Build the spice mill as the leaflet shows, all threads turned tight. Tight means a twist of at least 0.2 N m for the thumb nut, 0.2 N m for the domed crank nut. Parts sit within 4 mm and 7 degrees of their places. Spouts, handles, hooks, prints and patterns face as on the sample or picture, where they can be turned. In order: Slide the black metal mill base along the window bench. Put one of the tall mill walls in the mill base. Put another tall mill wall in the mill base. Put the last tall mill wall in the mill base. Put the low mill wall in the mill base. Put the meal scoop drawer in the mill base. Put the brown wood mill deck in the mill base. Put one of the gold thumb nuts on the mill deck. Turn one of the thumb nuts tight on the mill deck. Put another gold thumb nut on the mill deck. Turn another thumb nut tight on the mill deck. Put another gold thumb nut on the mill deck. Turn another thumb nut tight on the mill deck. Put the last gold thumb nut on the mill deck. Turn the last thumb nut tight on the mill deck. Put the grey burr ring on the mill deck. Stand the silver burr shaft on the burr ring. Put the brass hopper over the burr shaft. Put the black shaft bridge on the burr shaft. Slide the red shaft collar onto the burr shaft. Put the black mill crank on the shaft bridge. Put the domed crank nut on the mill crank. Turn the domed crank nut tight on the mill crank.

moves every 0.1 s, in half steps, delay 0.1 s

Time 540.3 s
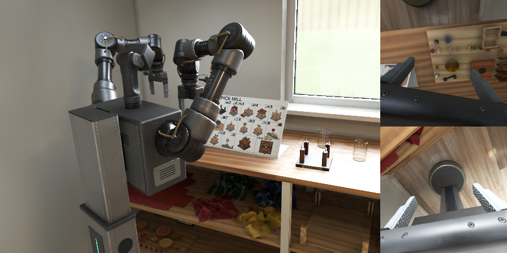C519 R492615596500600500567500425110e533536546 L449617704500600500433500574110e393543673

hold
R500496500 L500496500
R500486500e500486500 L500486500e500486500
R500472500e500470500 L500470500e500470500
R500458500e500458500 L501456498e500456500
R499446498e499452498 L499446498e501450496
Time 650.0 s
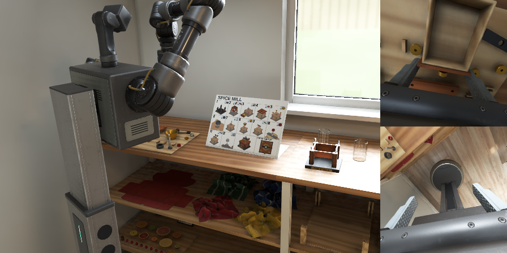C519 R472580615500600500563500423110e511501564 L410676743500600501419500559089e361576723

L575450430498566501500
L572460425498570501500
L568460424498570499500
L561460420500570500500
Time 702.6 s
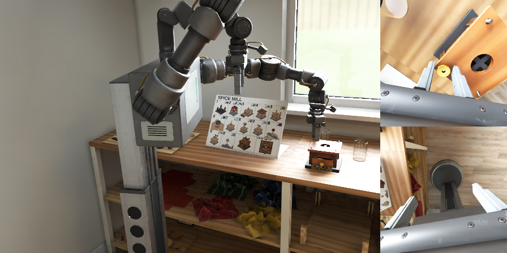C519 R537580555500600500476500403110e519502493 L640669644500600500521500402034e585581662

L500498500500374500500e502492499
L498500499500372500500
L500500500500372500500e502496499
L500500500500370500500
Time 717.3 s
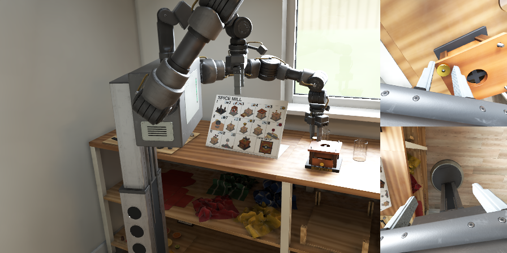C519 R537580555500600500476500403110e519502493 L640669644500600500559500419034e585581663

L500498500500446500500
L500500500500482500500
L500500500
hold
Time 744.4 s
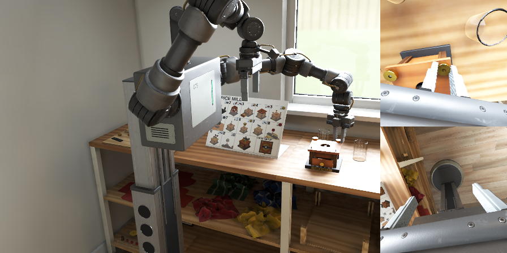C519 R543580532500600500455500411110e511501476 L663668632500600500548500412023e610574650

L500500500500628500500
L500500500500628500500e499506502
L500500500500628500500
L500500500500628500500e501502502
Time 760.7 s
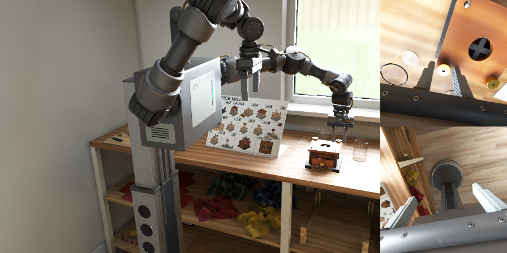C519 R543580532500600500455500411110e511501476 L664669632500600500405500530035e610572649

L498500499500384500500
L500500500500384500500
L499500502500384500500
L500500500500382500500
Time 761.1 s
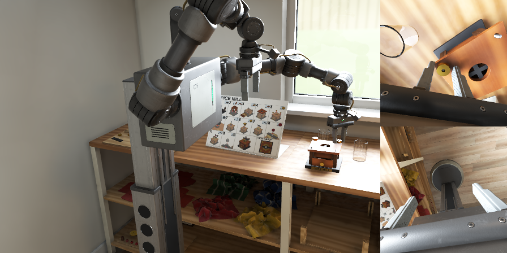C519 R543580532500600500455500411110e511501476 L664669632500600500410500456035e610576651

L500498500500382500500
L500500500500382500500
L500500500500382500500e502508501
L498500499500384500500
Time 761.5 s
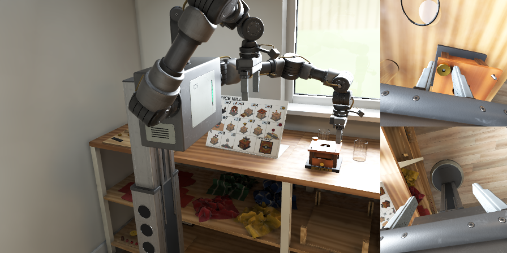C519 R543580532500600500455500411110e511501476 L664669632500600500469500405035e610579651

L498498499502382501500e503500497
L498500499502384501500e501500496
L501500498500382500500
L501500498500382500500e499498498
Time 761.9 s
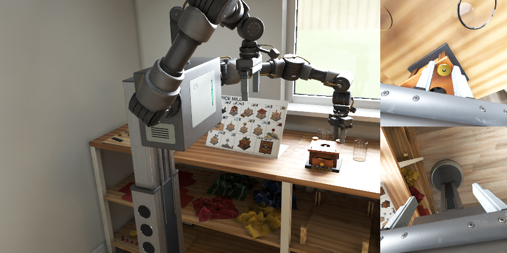C519 R543580532500600500455500411110e511501476 L664669632500600500546500411035e610580651

L500500500500382500500
L500498500500384500500e502492499
L499498502500382500500
L500498500500406500500e501492498
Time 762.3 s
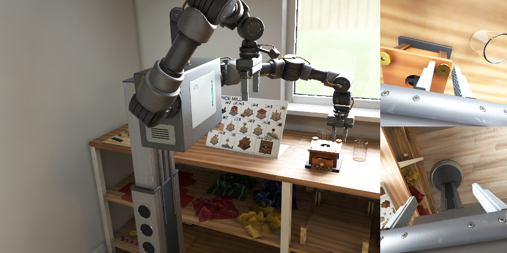C519 R543579532500600500455500411110e511501476 L664669632500600500595500470035e610579651

L498500499500448500500
L499500498500482500500
L500500500
hold
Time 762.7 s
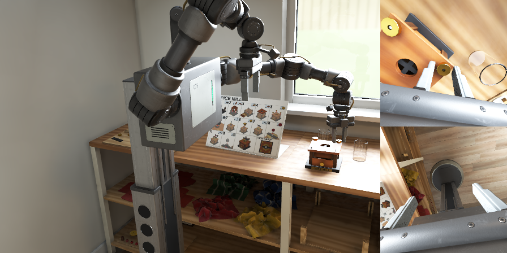C519 R543580532500600500455500411110e511501476 L664669632500600500600500503035e610579651

hold
L500500500500502500465
hold
hold
hold
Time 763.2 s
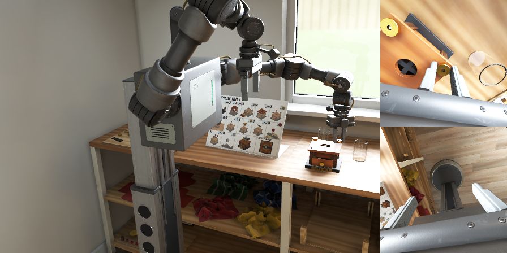C519 R543580532500600500455500411110e511501476 L664669632500600500600500503023e610579651

L500498500500506500500
L501498498500540500500
L501498498500576500500
L501498498500600500500
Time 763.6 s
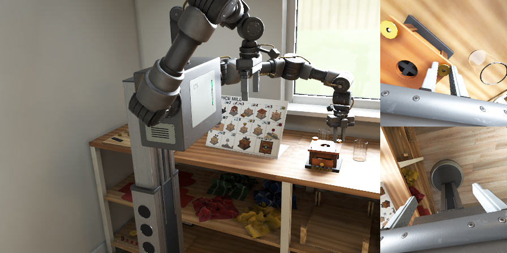C519 R543580532500600500455500411110e511501476 L664669632500600500599500486023e610578651

L500498500500606500500
L498498499500608500500
L498498499500608500500
L498498499500608500500
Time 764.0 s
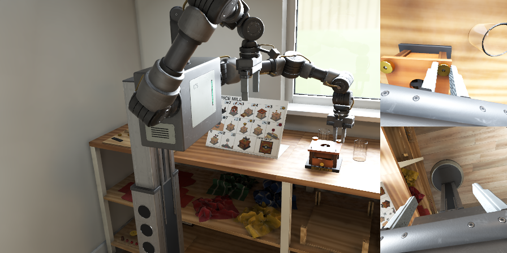C519 R543580532500600500455500411110e511501476 L664669632500600500566500425023e610575650

L498498499498606499500e501494498
Re502500499 L498498499498606499500
L498498499500600500500
L498498499500580500500e499500502
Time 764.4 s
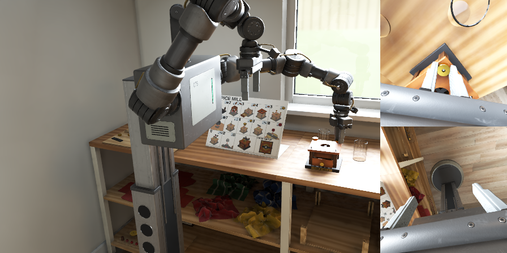C519 R543580532500600500455500411110e512501476 L664669632500600500501500400023e610574650

L498498499499556502500
L498498499499540502500
L498498499500536500500
L498498499500536500500
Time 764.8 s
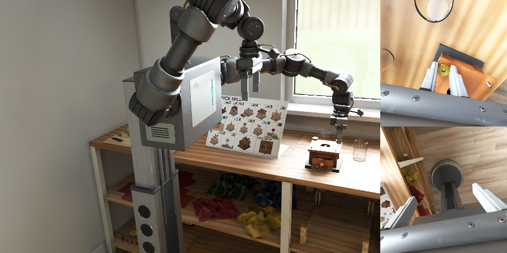C519 R543580532500600500455500411110e512501476 L664669632500600500463500407023e610574650

L498498499500534500500e501506504
L498498499500534500500
L498498499500534500500
L498498499500528500500
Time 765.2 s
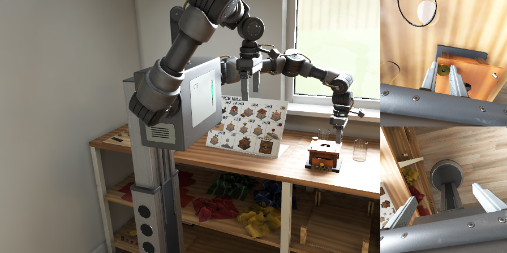C519 R543580532500600500455500411110e512501476 L664669632500600500443500418023e610574650

L498498499500520500500
L498498499500500500500
hold
hold
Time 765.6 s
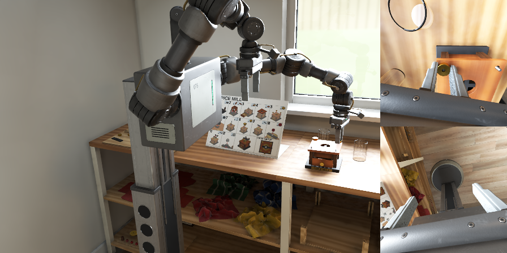C519 R543580532500600500455500411110e512501476 L664669632500600500436500423023e610574650

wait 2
L500498500500500500500
L500498500500508500500
L500498500500514500500
L500498500500514500500
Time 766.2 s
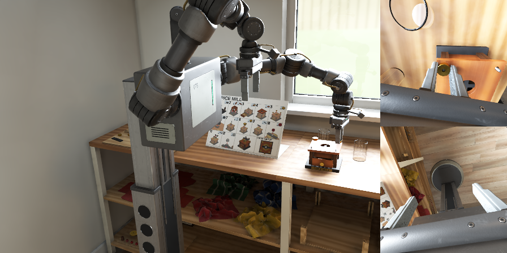C519 R543580532500600500455500411110e512501476 L664669632500600500435500424023e610574650

hold
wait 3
L499498502
hold
hold
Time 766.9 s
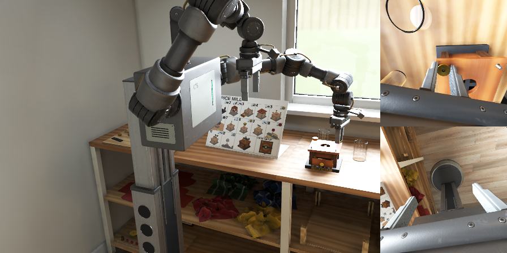C519 R543580532500600500455500411110e512501476 L664669632500600500432500427023e610574650

L499498502500502500515
hold
hold
hold
hold
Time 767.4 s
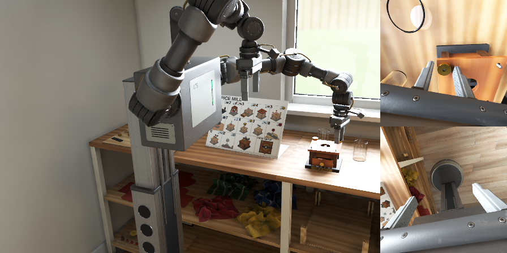C519 R543580532500600500455500411110e512501476 L664669632500600500432500427038e610574650

hold
hold
hold
L498500499
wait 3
L499474512500490500500
L497452530500474500500
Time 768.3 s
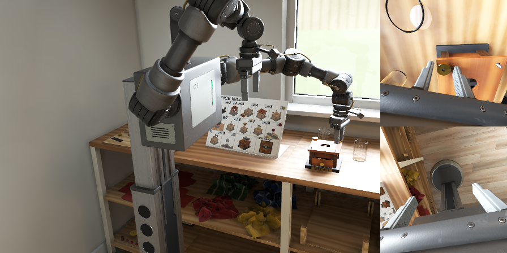C519 R543580532500600500455500411110e512501476 L663668633500600500433500426038e610573651

L492454569498440499500
L485478602500410500500
L476500624500392500500
L473508628500388500500
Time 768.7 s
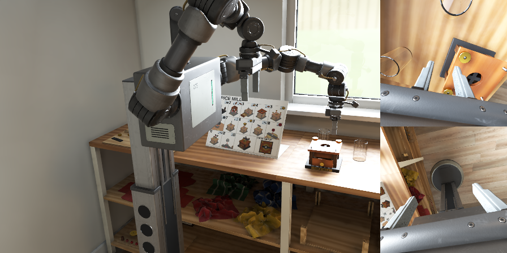C519 R543580532500600500455500411110e512501476 L661662650500600500480500402038e605572663

L468510622500392500500
L467506613500396500500
L470504589500416500500
L476502566500438500500
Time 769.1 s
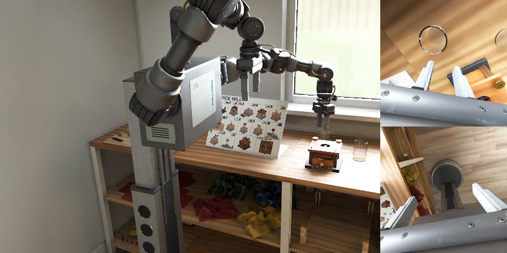C519 R543580532500600500455500411110e512501476 L655664672500600499546499411038e597575676

L487502536502466501500
hold
hold
hold
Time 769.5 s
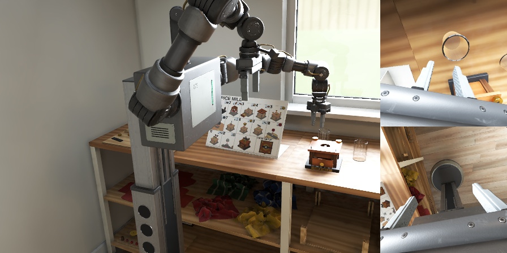C519 R543580532500600500455500411110e512501476 L654664677500600500559500419038e596576678

hold
B499500502
B495500509
B489500518
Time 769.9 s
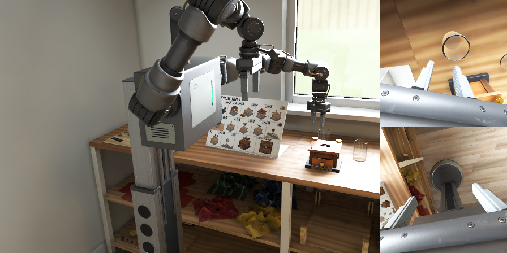C519 R543580533500600500456500410110e512501476 L653664678500600500560500420038e594576680

B484500528
L492498506 B479499538
B473499547
R496498505 B469498554
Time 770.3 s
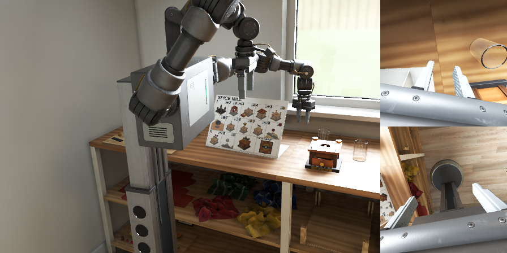C519 R539580544500600500466500406110e514501484 L632664701500600500568500426038e574576695

L498498501 B465498561
B461498567
B458497570
B456497576
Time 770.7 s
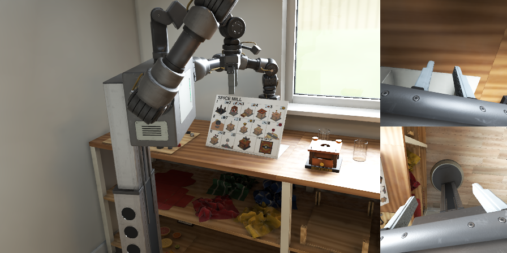C519 R526580566500600500488500401110e515501500 L581664739500600500582500443038e533576718

L496498501 B454497580
B453497579
R499500498 L499498498500498500500 B453496582
B453496582
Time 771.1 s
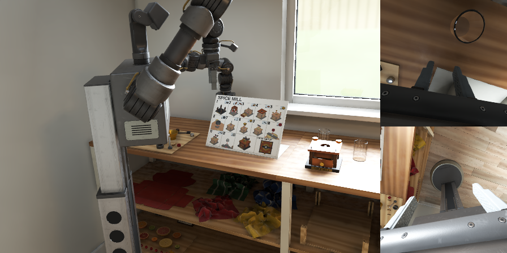C519 R509580583500600500509500400110e512501519 L526664765500600500593500462038e477576735

B454496579
B454497576
B458497572
B460497569
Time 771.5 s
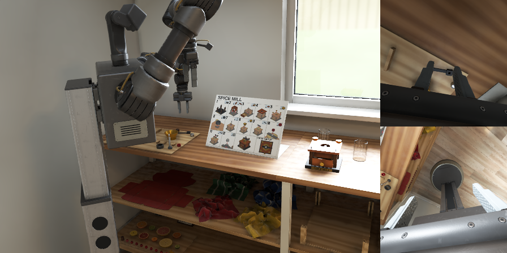C519 R487580598500600500532500405110e505501535 L462664778500600500599500485038e421576738

B464497562
B467498554
B472498547
L505498497500502500500 B477498539
